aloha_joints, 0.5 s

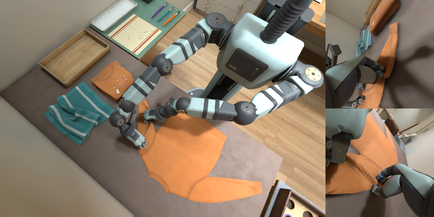R joints 87 17 36 27 -6 -69 -98, 632 -193 792, 2 3 -100, 4 100 3, 18, tips 13 27 102, 17 56 105, 3 59 104, -11 58 102. L joints 87 -19 75 54 41 8 -81, 512 -226 794, 12 6 -99, -48 88 -1, 0, tips 12 -46 99, 19 -46 106, 4 -49 107, -10 -40 103. Torso joints 665. Base. Camera 711 -55 1616, -33 -18 -93, -61 79 7
[1.523, -0.329, 1.303, 0.935, 0.724, 0.148, -1.417, 0.00, 0.012, -0.046, 0.099, 0.019, -0.046, 0.106, 0.004, -0.049, 0.107, -0.010, -0.040, 0.103, 1.524, 0.291, 0.636, 0.464, -0.104, -1.213, -1.713, 0.22, 0.013, 0.027, 0.102, 0.017, 0.056, 0.105, 0.003, 0.059, 0.104, -0.011, 0.058, 0.102, 0.665, 0.000, 0.000, 0.000]

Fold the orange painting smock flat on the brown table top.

[1.520, -0.333, 1.300, 0.929, 0.724, 0.146, -1.419, 0.00, 0.018, -0.072, 0.080, 0.015, -0.021, 0.091, 0.004, -0.033, 0.098, -0.010, -0.040, 0.103, 1.513, 0.287, 0.641, 0.453, -0.104, -1.216, -1.715, 0.15, 0.013, 0.028, 0.103, 0.017, 0.053, 0.104, 0.003, 0.056, 0.104, -0.011, 0.055, 0.102, 0.665, 0.000, 0.000, 0.000]
